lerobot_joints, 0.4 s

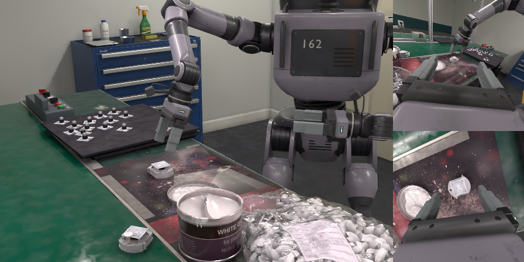R joints -52 131 23 97 -92 53 96, 488 -444 856, 21 -29 -93, -81 -59 0, 91. L joints 35 6 -31 79 -75 59 -72, 486 -70 939, 3 -100 4, -100 -3 1, 94. Torso joints 321. Camera 1697 -38 1311, -92 -24 -32, -24 97 -3
{"right_j1.pos": -52.0, "right_j2.pos": 131.3, "right_j3.pos": 23.4, "right_j4.pos": 96.9, "right_j5.pos": -91.8, "right_j6.pos": 53.3, "right_j7.pos": 95.5, "right_grip.pos": 96, "left_j1.pos": 34.7, "left_j2.pos": 6.0, "left_j3.pos": -30.8, "left_j4.pos": 79.3, "left_j5.pos": -75.0, "left_j6.pos": 59.1, "left_j7.pos": -71.6, "left_grip.pos": 100, "t1.pos": 321.1}

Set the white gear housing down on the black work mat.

{"right_j1.pos": -43.3, "right_j2.pos": 130.7, "right_j3.pos": 23.5, "right_j4.pos": 100.9, "right_j5.pos": -87.9, "right_j6.pos": 59.7, "right_j7.pos": 93.7, "right_grip.pos": 96, "left_j1.pos": 34.8, "left_j2.pos": 6.0, "left_j3.pos": -30.8, "left_j4.pos": 79.2, "left_j5.pos": -75.1, "left_j6.pos": 59.0, "left_j7.pos": -71.6, "left_grip.pos": 100, "t1.pos": 321.1}
